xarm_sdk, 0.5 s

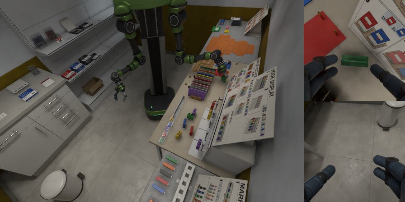R 430 -399 -8, 60 -22 -77, -34 -94 1, 64, tips 0 -41 145, 12 40 146, -12 40 146. L 367 613 78, -8 40 -91, 98 18 0, 55, tips 0 36 145, 12 -36 146, -12 -36 146. Base. Camera 1328 -20 996, -64 -5 -77, 6 99 -12
right.set_servo_cartesian([429.8, -399.3, -8.4, 179.6, -39.7, -19.6])
right.set_gripper_position(432)
right.move_thumb(0.0, -41.1, 145.2)
right.move_index(11.5, 40.0, 146.3)
right.move_middle(-11.5, 40.0, 146.3)
left.set_servo_cartesian([367.0, 613.4, 77.6, -179.9, -24.2, 100.6])
left.set_gripper_position(368)
left.move_thumb(0.0, 35.8, 145.0)
left.move_index(11.5, -36.0, 146.2)
left.move_middle(-11.5, -35.6, 146.2)
base.move(0.0, 0.0, 0.0)

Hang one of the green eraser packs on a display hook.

right.set_servo_cartesian([429.9, -399.2, -8.4, 179.6, -39.7, -19.6])
right.set_gripper_position(434)
right.move_thumb(0.0, -41.4, 145.3)
right.move_index(11.5, 40.4, 146.3)
right.move_middle(-11.5, 40.4, 146.3)
left.set_servo_cartesian([365.5, 623.9, 53.9, -180.0, -24.3, 100.6])
left.set_gripper_position(388)
left.move_thumb(0.0, 37.6, 145.2)
left.move_index(11.5, -37.7, 146.4)
left.move_middle(-11.5, -37.3, 146.4)
base.move(0.0, 0.1, 0.0)
